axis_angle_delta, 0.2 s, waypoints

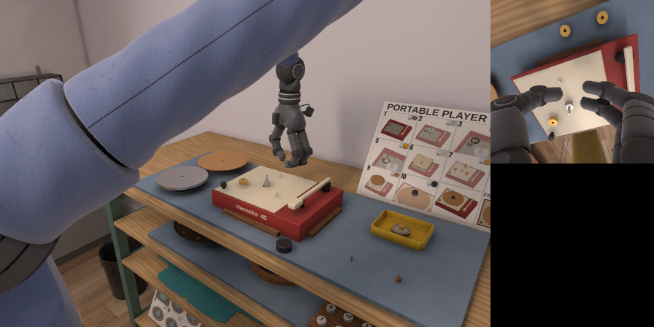R 794 -152 125, -1 1 -100, -38 -93 0, 30, tips 0 -27 158, 15 25 160, -15 25 160. Base. Camera 29 -657 506, 69 61 -39, 65 -76 -3

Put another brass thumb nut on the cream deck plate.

position: 7.1 -6.9 -1.1; rotation: 0.01 -0.03 1.00 14.0; gripper: 3.0; thumb: 0.0 0.0 0.0; index: 0.0 0.0 0.0; middle: 0.0 0.1 -0.1
base: 0.0 0.1 0.0
